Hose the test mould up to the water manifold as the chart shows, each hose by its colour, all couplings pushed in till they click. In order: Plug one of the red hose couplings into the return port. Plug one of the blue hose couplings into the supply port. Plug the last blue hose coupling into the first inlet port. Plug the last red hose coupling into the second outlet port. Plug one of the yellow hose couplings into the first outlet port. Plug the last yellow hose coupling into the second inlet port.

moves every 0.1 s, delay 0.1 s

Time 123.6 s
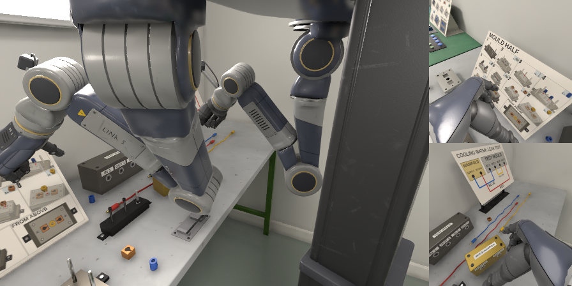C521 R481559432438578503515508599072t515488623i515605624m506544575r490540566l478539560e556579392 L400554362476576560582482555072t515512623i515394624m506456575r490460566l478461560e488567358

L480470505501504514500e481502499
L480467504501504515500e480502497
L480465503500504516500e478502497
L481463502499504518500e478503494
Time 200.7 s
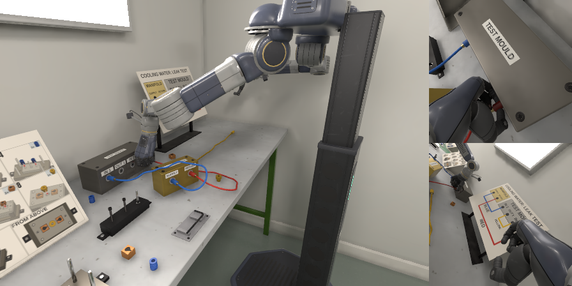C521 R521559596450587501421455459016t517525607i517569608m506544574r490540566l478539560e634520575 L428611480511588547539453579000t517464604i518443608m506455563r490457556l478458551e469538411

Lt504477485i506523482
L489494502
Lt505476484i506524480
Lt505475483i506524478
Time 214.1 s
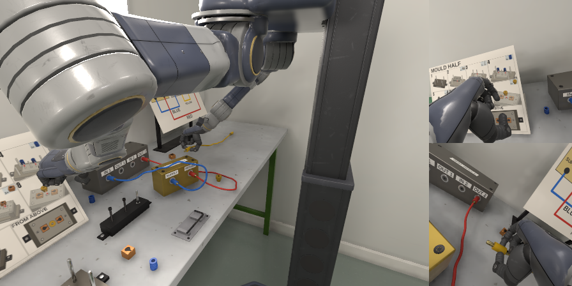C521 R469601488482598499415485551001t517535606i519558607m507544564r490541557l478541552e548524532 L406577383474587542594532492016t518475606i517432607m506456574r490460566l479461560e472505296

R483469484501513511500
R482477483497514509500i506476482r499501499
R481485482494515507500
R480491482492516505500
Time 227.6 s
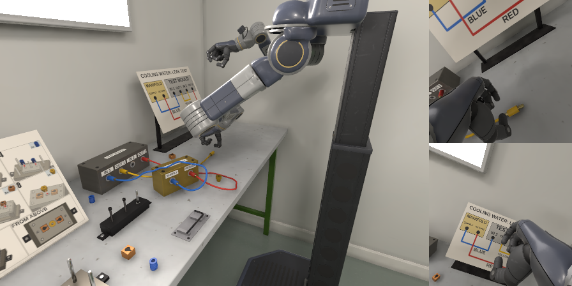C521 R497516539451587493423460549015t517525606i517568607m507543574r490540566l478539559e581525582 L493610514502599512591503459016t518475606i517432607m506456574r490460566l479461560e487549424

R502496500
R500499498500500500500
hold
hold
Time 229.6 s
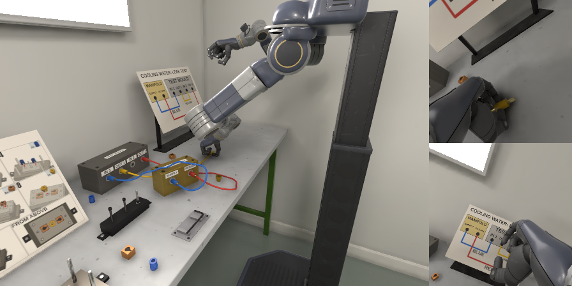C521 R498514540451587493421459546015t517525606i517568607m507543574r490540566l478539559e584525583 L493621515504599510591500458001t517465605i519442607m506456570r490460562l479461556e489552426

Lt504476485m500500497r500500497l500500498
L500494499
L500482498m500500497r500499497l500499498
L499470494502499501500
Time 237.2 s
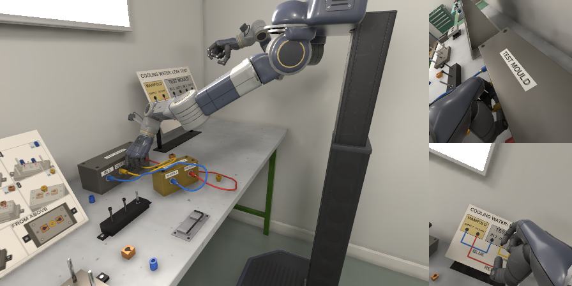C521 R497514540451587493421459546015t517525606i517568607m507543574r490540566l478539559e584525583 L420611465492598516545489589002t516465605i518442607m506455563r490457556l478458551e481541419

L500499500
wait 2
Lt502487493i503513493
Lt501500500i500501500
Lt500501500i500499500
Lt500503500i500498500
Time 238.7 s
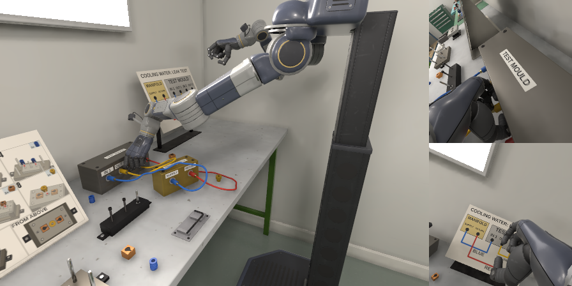C521 R498514539451587493421459546015t517525606i517568607m507543574r490540566l478539559e584525583 L419611465492598516545489589016t517475606i517431607m506457572r490459561l479461556e481541419

L505471495500500501500r500500502
L508462494500502502500r500500502l500500501
L508460494500505506500e496490478
L508463496500508511500e498491476
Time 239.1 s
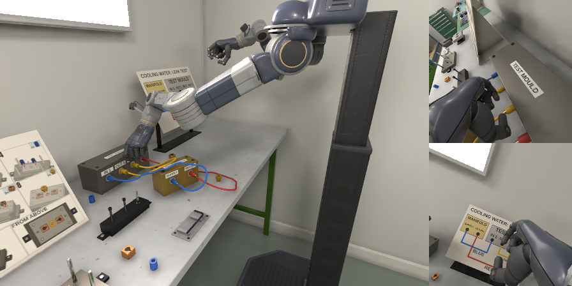C521 R498514539451587493421459546015t517525606i517568607m507543574r490540566l478539559e584525583 L422597463489598516547491588016t517475606i517431607m506457574r490460566l479461559e480539413

L508470498499510514500e501495478
L506475499498510515500e502497481
L505479499498510515500e502497483
L505481499498510515500e502496485
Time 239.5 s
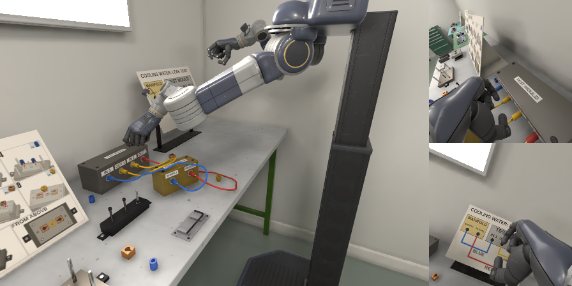C521 R498514539451587493421459546015t517525606i517568607m507543574r490540566l478539559e584525583 L423585463474595517559502581016t517475606i517431607m506457574r490460566l479461560e480536403

L504486500498507511500
L503494500499503505500
hold
hold
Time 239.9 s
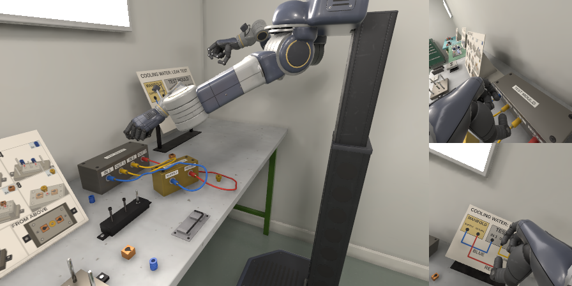C521 R498514539451587493421459546015t517525606i517568607m507543574r490540566l478539559e584525583 L424579463461590518566514574016t517475606i517431607m506457574r490460566l479461560e481535398

hold
L501499499
hold
hold
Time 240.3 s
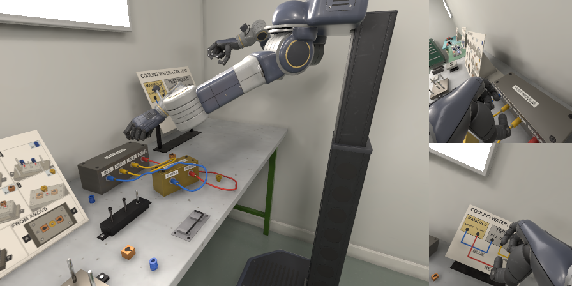C521 R497514539451587493421459546015t517525606i517568607m507543574r490540566l478539559e584525583 L424580463461590518566514574016t517475606i517431607m506457574r490460566l479461560e481535398

hold
hold
hold
hold
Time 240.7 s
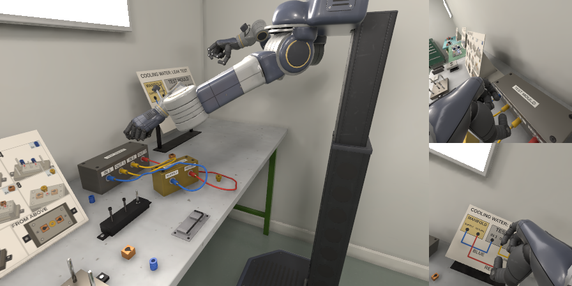C521 R498514539451587493421459546015t517525606i517568607m507543574r490540566l478539559e584525583 L424580463461590518566514574016t517475606i517431607m506457574r490460566l479461560e481535398

done
